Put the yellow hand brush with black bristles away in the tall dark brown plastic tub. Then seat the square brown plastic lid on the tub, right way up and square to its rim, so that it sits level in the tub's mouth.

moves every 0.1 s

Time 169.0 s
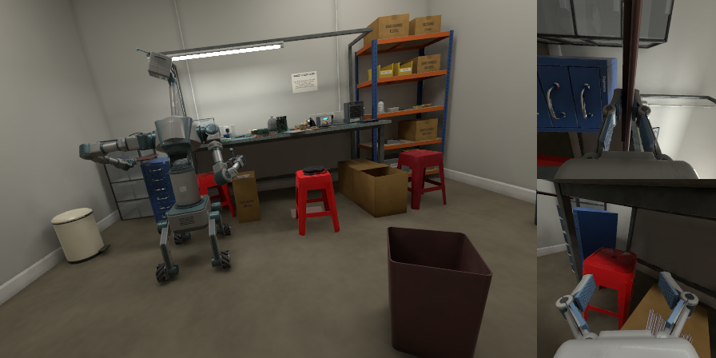C515 R405573726437507577575482564096e417580608 L199549741478498598500400498013e204512613

B478497554
B477497558
B475497563
B473496567
B471496570
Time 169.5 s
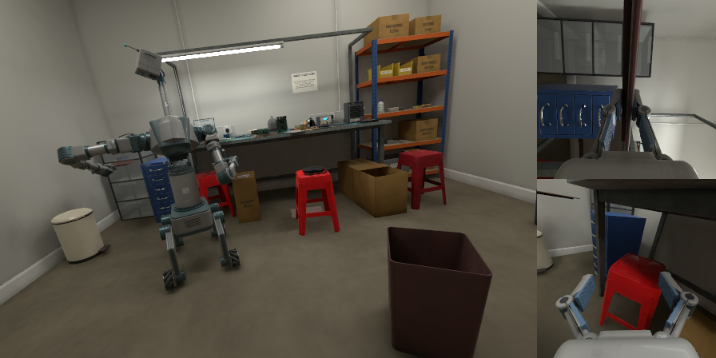C515 R380573722420507559557482580096e421580611 L177549686455498589501400498013e212512566

B470496573
B470496575
L501497500501500501500 B469495579
B468495581
B467495582
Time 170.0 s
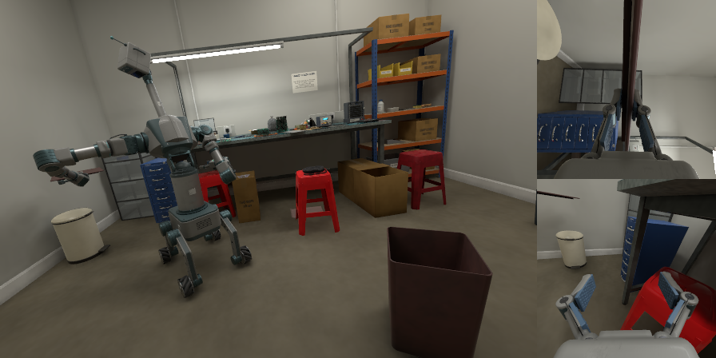C515 R353573710406507533531482593096e425580615 L169549616431497572502400498013e238512512

B467495583
B466495584
B466495584
B466495584
B466494583
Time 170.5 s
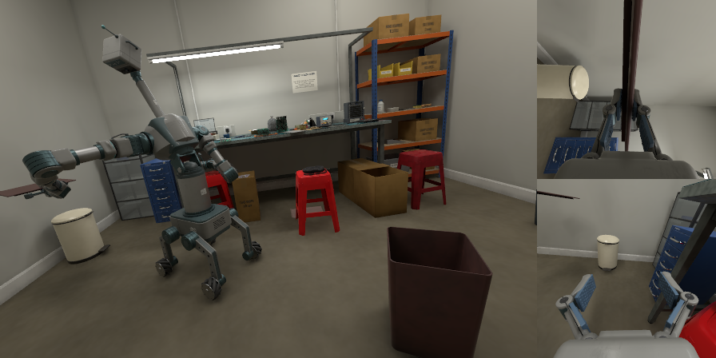C515 R332573691400507504503482598096e428580622 L183549548413497549502400499013e283512464

B467494583
B468495582
B468496580
B468496578
B469495576
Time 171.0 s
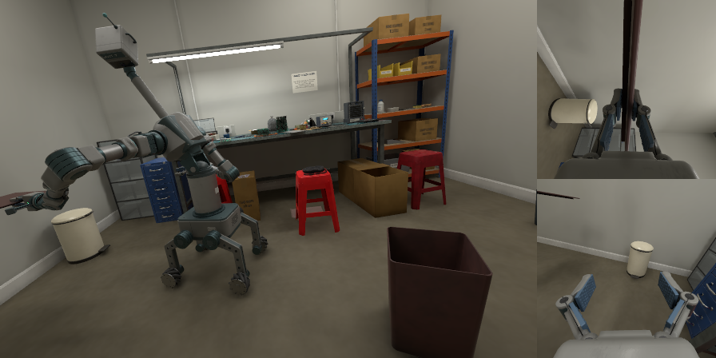C515 R314573661405507470470482594096e428580628 L222549476401497517503400499013e339512434

B471495573
B473496569
B474496566
B475497562
B476497558
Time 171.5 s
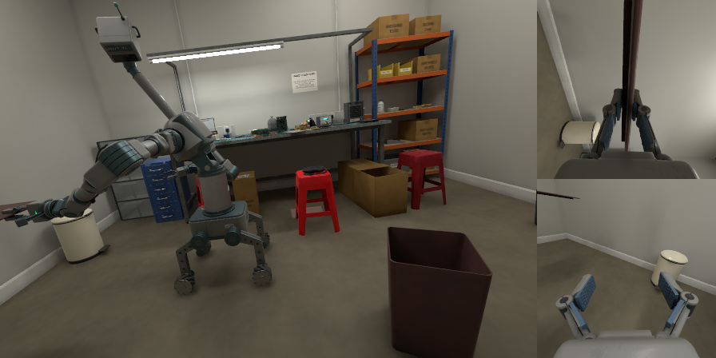C515 R308573636416507447446482582096e427580634 L268549434400497490503400500013e391512423

B478497554
B480498549
B483498544
B485498539
B487498533
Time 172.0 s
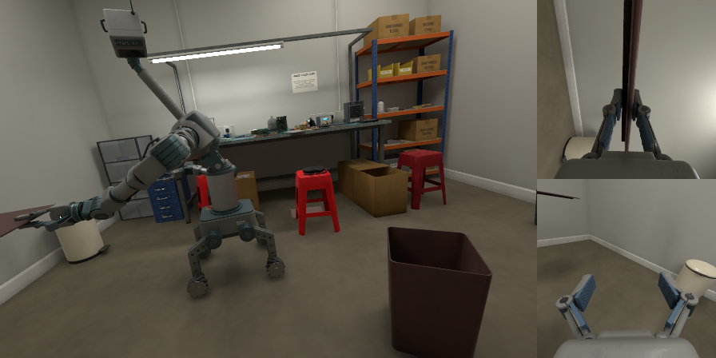C515 R308573618427507432432482571096e425580637 L305549412404497472503400501013e429512424

B489499527
B491499522
B493500517
B495500511
hold
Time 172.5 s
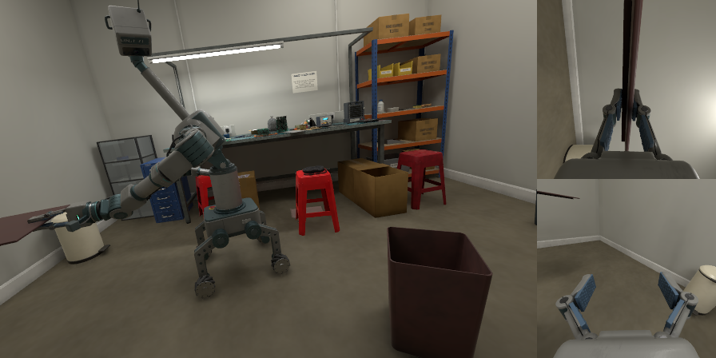C515 R309573610432507427427482566096e424580639 L322549404406497465503400501013e444512426

B500501503
B501502507
B502505513
B502508518
B502511524
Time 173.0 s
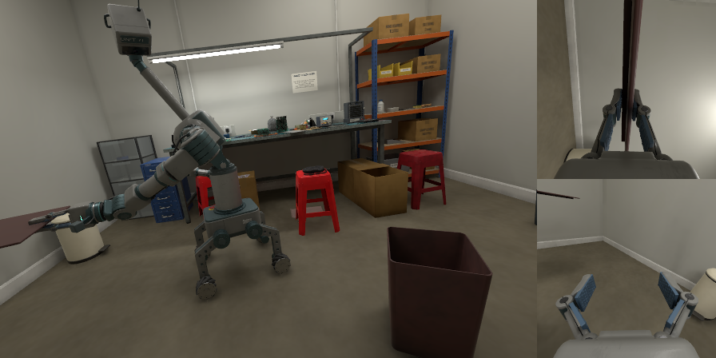C515 R308573604435507424424483563096e422580636 L329549399408497461502400501013e450512425

B502513530
B503515536
B503516541
B504518546
B504521551
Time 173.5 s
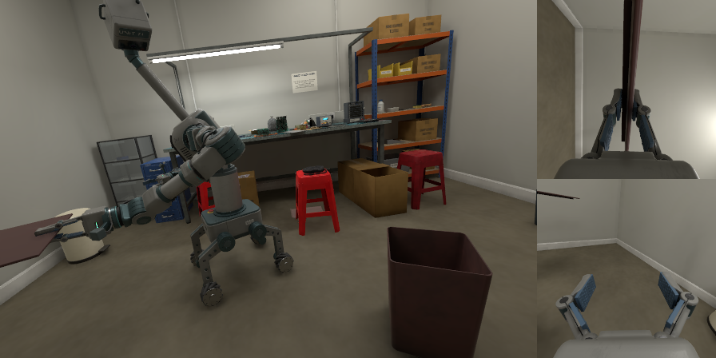C515 R306573578447507416416482551096e414580626 L356549377414497448502400501013e472512421

B504523556
B504525560
B505527564
B505528567
B504529570
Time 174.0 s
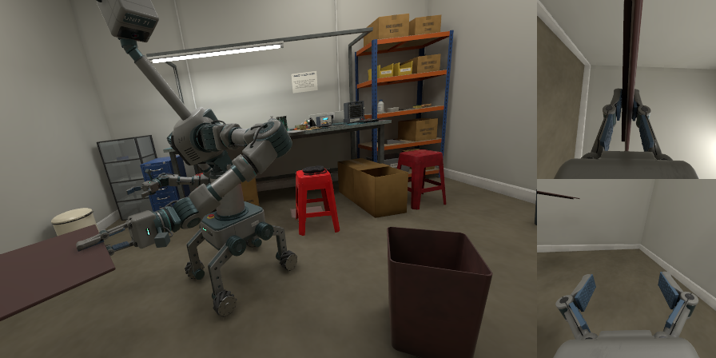C515 R311573534468507405406482530096e404580607 L407549352429497430502400502013e509512422

B504530574
B505532577
B506533579
B505533581
B505534582
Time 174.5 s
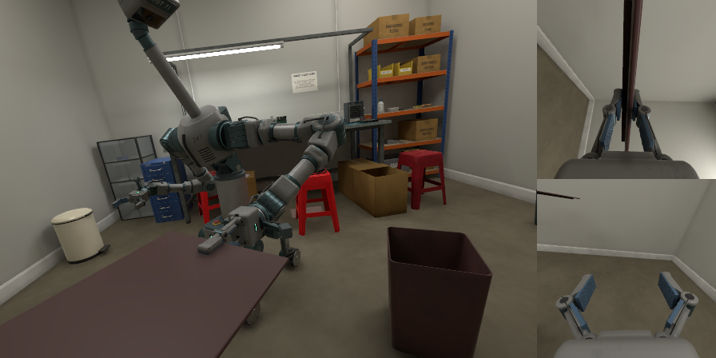C515 R331573484498507400402482501096e399580581 L476549338453498412501400502013e554512435

B505535583
B505535584
B505535584
B505534584
B505534583
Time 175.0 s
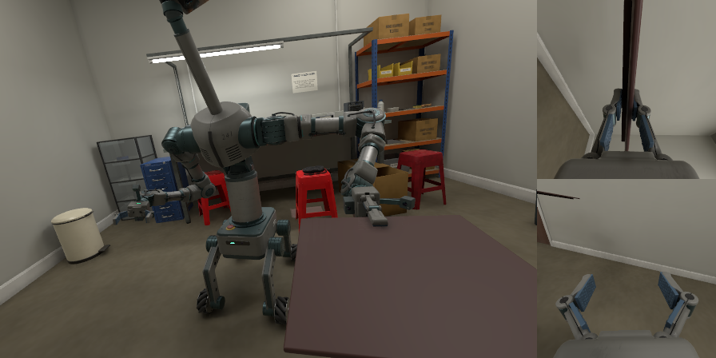C515 R364573443526507404405482473096e402580553 L546549345480497402501400503013e596512463

B505534582
B505534581
B505533580
B505532577
B505530574
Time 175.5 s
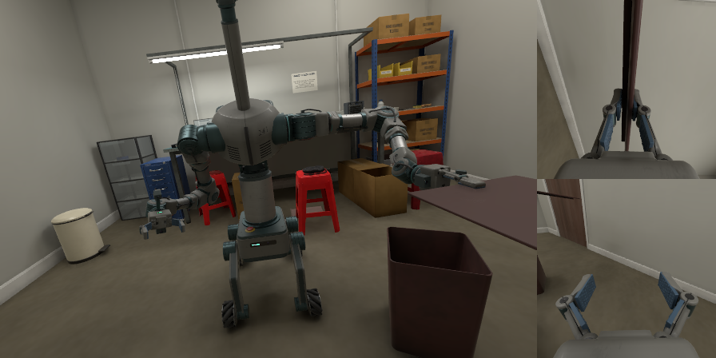C515 R417573409557507418420482443096e414580528 L621549377514497401500400503013e625512502

B505529571
B505528568
B504527565
B504525560
B504523556
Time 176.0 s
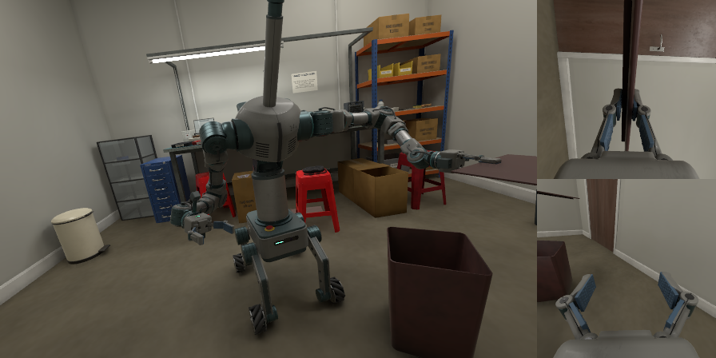C515 R458573397575507434436482426096e429580510 L663549414537497407499400502013e640512539

B504521551
B503519546
B503517541
B503514536
B503512531
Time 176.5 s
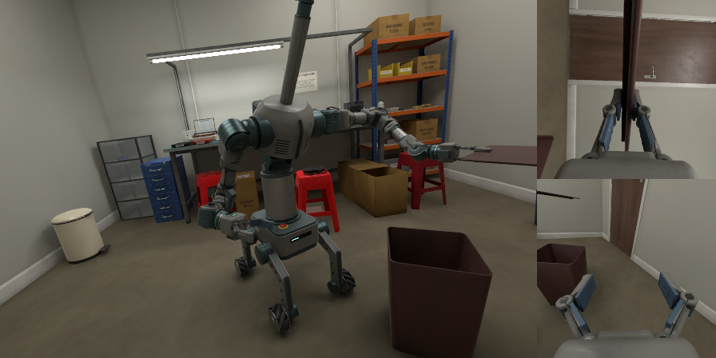C515 R491573395585507448450482415096e441580501 L690549448553497415499400502013e644512566

B502510526
B502508520
B501506513
B501503507
hold
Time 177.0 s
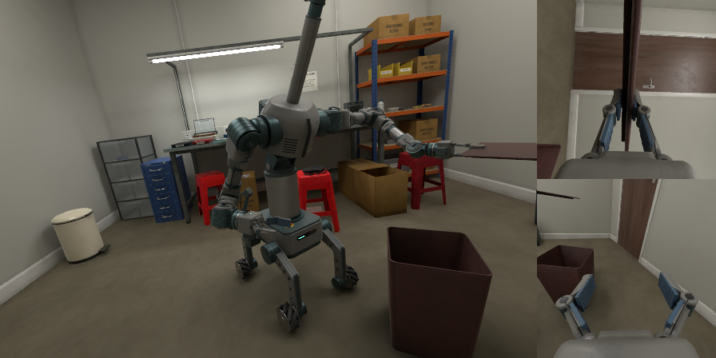C515 R505573395589507455457482411096e446580498 L700549465559497420499400502013e645512576

hold
hold
hold
hold
L493501500499504499500
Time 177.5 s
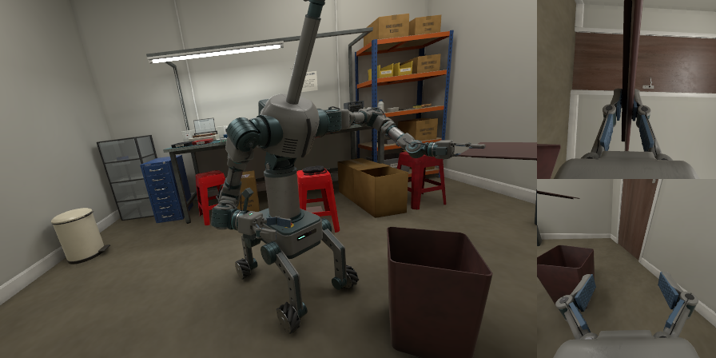C515 R505573395589507455457482411096e446580498 L699549465560497420498400502013e645512576

L486505499499508499500
L482508499499510500500
L479509499499512500500
L477511499499513499500
L476512499500514499500
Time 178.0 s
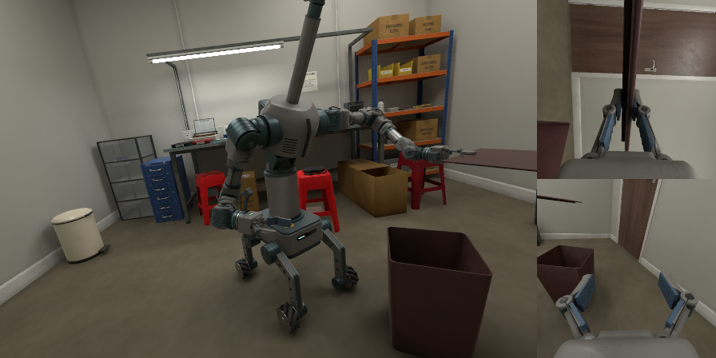C515 R505573395589507455457482411096e446580498 L690555464542497409499400503013e644512577

L475512498500514499500
L475512498499514500500
L475511498499514500500
L475512499500514499500
L475512499500514499500
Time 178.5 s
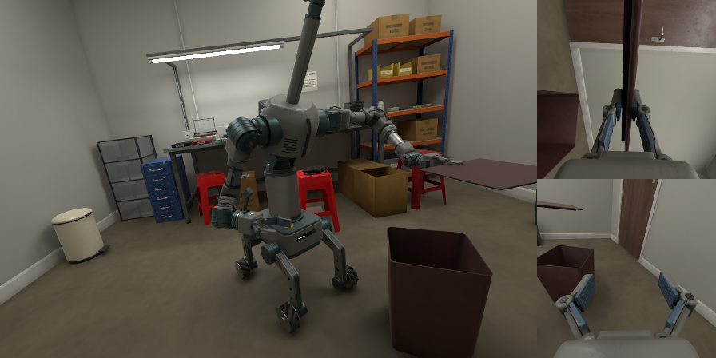C515 R505573395589507455457482411096e446580498 L676564463515498401499400502013e646512574

L475512499499514500500
L475515499499514500500
L475519499499515500500
L476524499500514500500
L476529499500514500500
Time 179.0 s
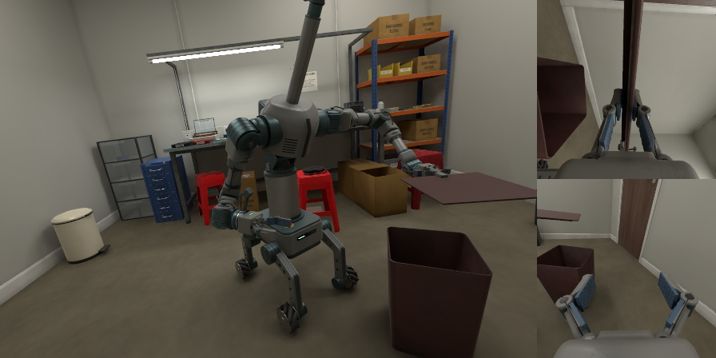C515 R505573395589507455457482411096e446580498 L664573462489497401500400503013e651515565

L475534499499514500500
L476537499499514500500
L479534500500512499500
L482527500500510499500
L487519500500507500500
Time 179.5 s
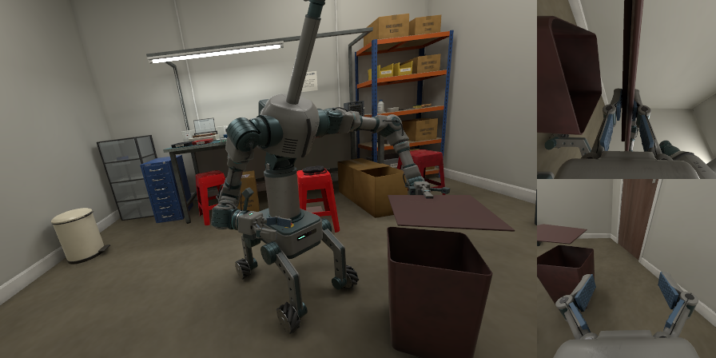C515 R505573395589507455457482411096e446580498 L651595462462498408500400503013e656525549

L491511500500504500500
L495504500
hold
L499498500499500501500
hold
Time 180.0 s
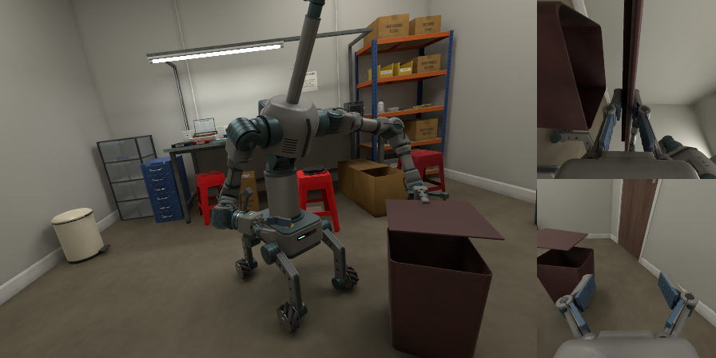C515 R505573395589507455457482411096e446580498 L649598461459498409500400502013e656528545

hold
hold
hold
L500496500
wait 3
L498506499
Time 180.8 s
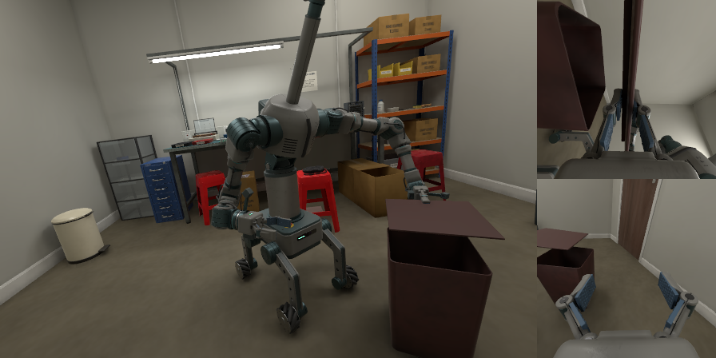C515 R505573395589507455457482411096e446580498 L649598461459498409501400502013e656528545

L496514498500501500500
L494521496501501500500
L494524495502501499500
L494523496
L496519497
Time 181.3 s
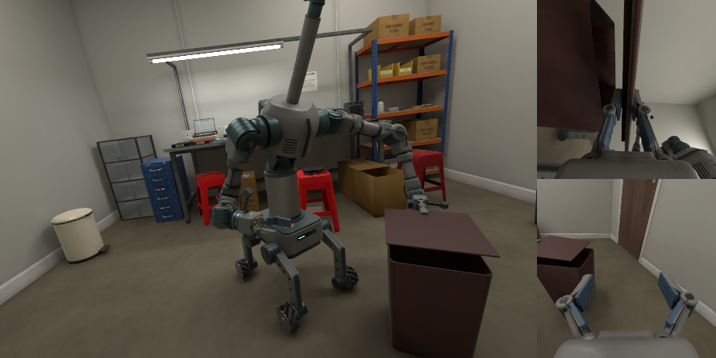C515 R505573395589507455457482411096e446580498 L647610459457500410500400500013e655536538

L497515498500500500500
L498511499
L499509500
L499508501
L499505501
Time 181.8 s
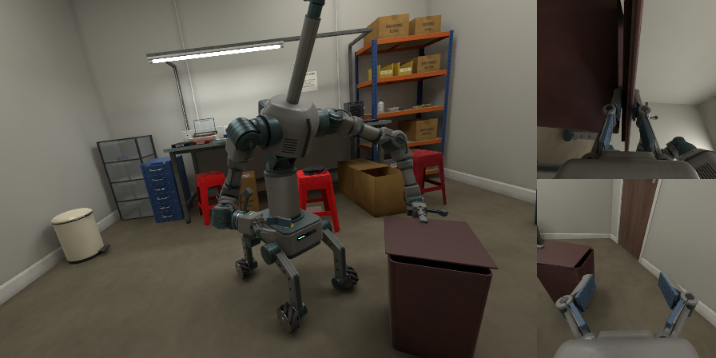C515 R505573395589507455457482411096e446580498 L646618459457501410500400499013e653543533

L499502500
hold
L500498500
hold
hold
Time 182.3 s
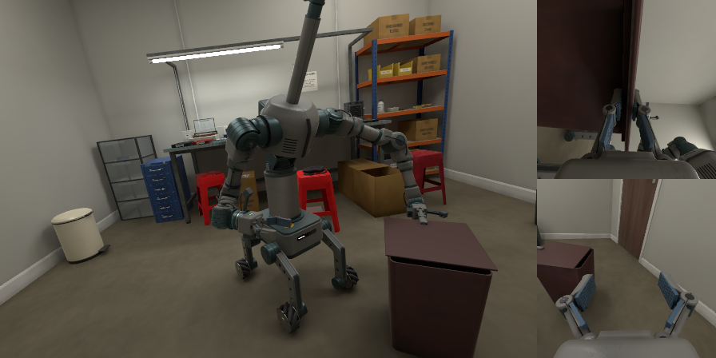C515 R505573395589507455457482411096e446580498 L646620459457501410500400499013e653544532

L499498500501500500519
hold
hold
hold
L500498502
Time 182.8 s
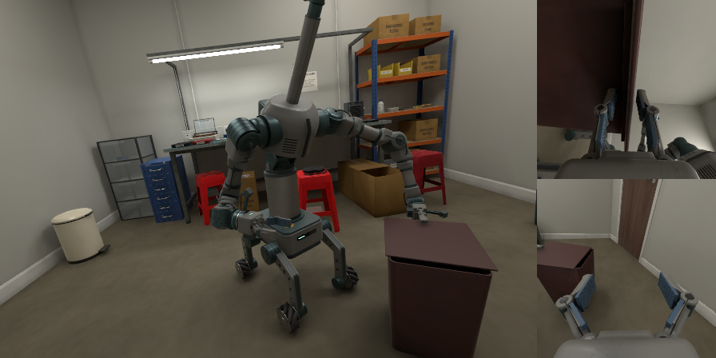C515 R505573395589507455457482411096e446580498 L646620459457502410500400498032e653543533

L503498507499500500500
L506498514
L509497520
L510496523499500500500
L509493521
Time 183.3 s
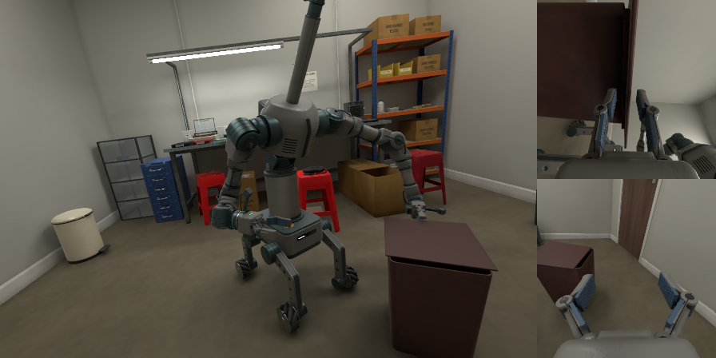C515 R505573395589507455457482411096e446580498 L650619467457500410500400500032e652543536

L507490515
L502486507
L499483500
L496487493
L494493489
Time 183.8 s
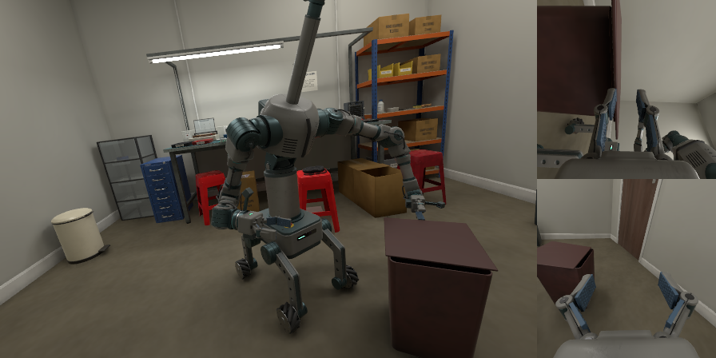C515 R505573395589507455457482411096e446580498 L651613470457500410500400500032e654538540

L493498487
L493499487
L493500487
L493501489
L495502491
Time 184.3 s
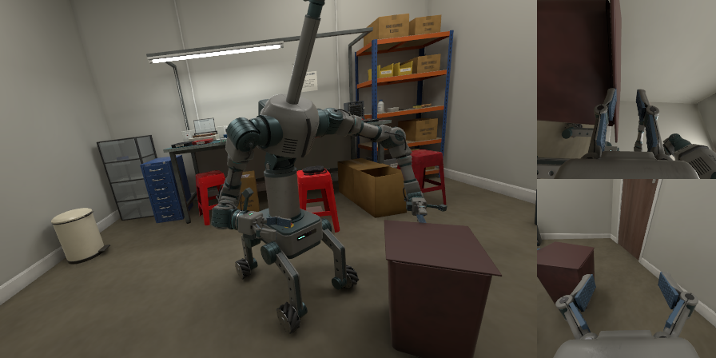C515 R505573395589507455457482411096e446580498 L648614463457500410500400500032e654539538

L496501492
L497500494
L497499497
L498498499
hold
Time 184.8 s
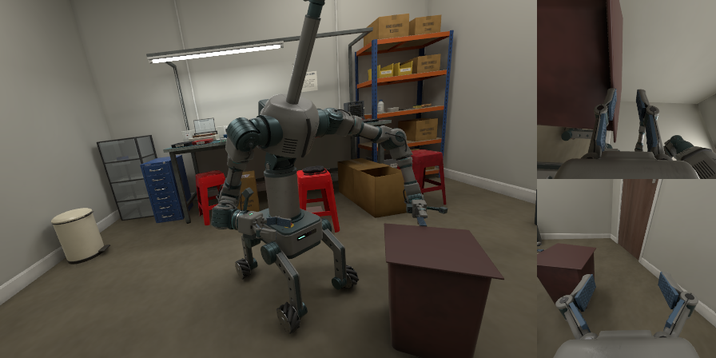C515 R505573395589507455457482411096e446580498 L647615460457500410500400500032e654540536

hold
hold
L502496505
L504493509
L504486511
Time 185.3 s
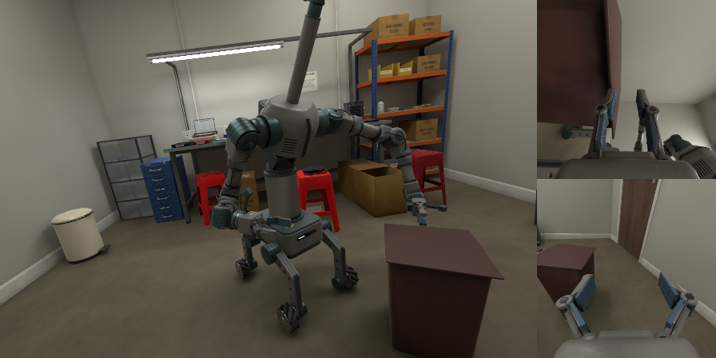C515 R505573395589507455457482411096e446580498 L648613463457500410500400500032e654539537

L504478511
L505470511
L504463510500500501500
L503458508
L503457507
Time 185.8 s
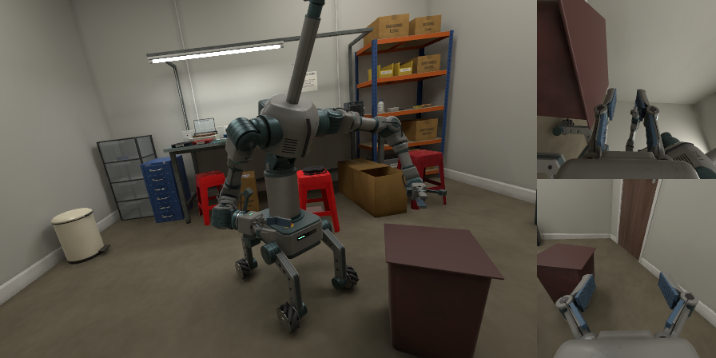C515 R505573395589507455457482411096e446580498 L651595468457500410500400499032e655526551

L503462506
L502468505
L501477504
L500485503499500500500
L500492501
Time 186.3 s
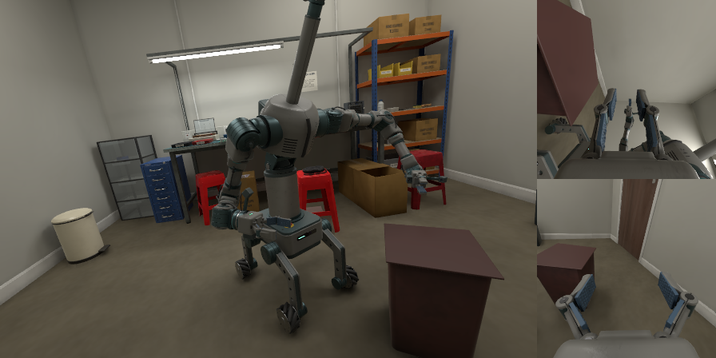C515 R505573395589507455457482411096e446580498 L652583470457500409500400500032e652518562

hold
hold
hold
hold
hold
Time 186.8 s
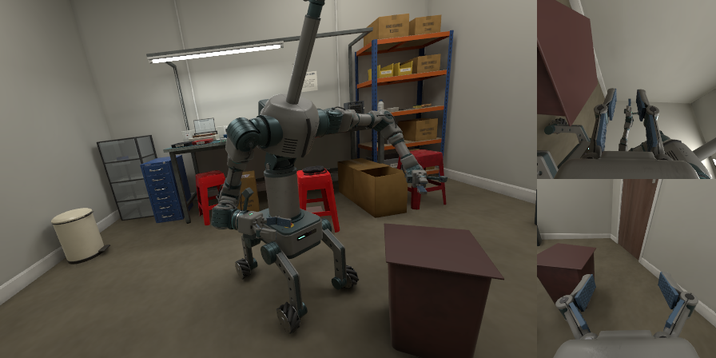C515 R505573395589507455457482411096e446580498 L652582470457500410500400500032e652518562

hold
hold
hold
hold
hold
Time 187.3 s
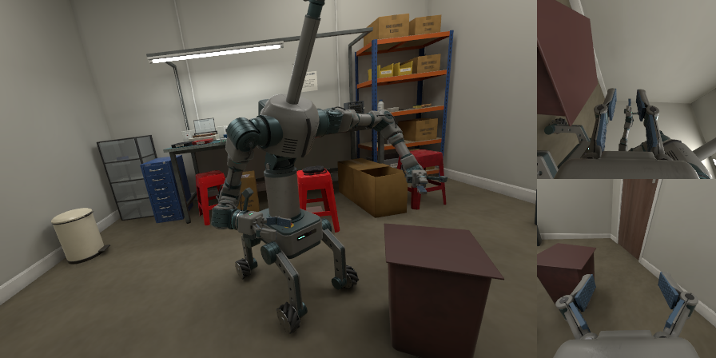C515 R505573395589507455457482411096e446580498 L652582470457500410500400500032e652518562

done
